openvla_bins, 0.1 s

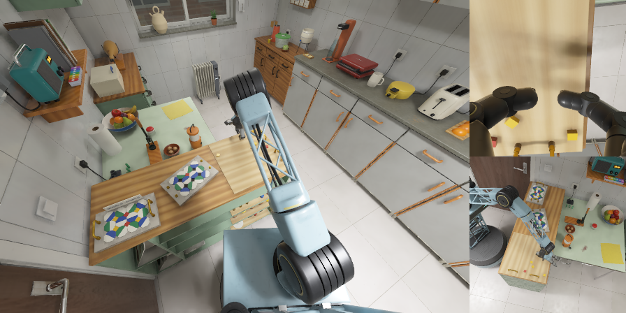R 31 -150 1181, 0 62 78, -31 -75 59, 23, tips 0 -24 158, 30 125 157, 0 22 160, -30 124 157. Base. Camera 907, 0 -62 -79

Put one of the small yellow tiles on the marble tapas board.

144 118 139 128 126 125 38 128 128 128 128 128 128 128 128 128 128 128 128 128 128 128
